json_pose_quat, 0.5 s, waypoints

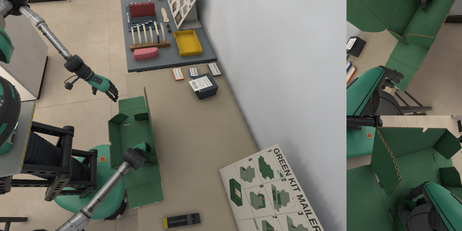R 463 -114 833, 45 -15 -88, -38 86 -34, 17, tips 26 58 112, 20 69 125, 1 111 123, -13 81 122, -28 76 109. L 285 261 871, -9 10 -99, -89 43 13, 96, tips 15 12 123, 21 -106 124, 5 -105 126, -12 -100 123, -28 -98 105. Base. Camera 515 -366 1645, 12 49 -86, 98 -20 2
{"right": {"position": [0.463, -0.114, 0.833], "rotation": [0.207, -0.231, 0.942, -0.131], "gripper": 0.017, "thumb": [0.026, 0.058, 0.112], "index": [0.020, 0.069, 0.125], "middle": [0.001, 0.111, 0.123], "ring": [-0.013, 0.081, 0.122], "little": [-0.028, 0.076, 0.109]}, "left": {"position": [0.285, 0.261, 0.871], "rotation": [0.011, 0.527, -0.847, -0.068], "gripper": 0.096, "thumb": [0.015, 0.012, 0.123], "index": [0.021, -0.106, 0.124], "middle": [0.005, -0.105, 0.126], "ring": [-0.012, -0.100, 0.123], "little": [-0.028, -0.098, 0.105]}, "base": [0.000, 0.000, 0.000]}

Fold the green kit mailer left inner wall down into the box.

{"right": {"position": [0.460, -0.117, 0.821], "rotation": [0.198, -0.234, 0.939, -0.153], "gripper": 0.002, "thumb": [0.022, 0.071, 0.103], "index": [0.021, 0.057, 0.122], "middle": [0.004, 0.111, 0.125]}, "left": {"position": [0.259, 0.251, 0.843], "rotation": [-0.078, 0.584, -0.804, 0.075], "middle": [0.004, -0.106, 0.125], "ring": [-0.012, -0.107, 0.122], "little": [-0.028, -0.105, 0.102]}}
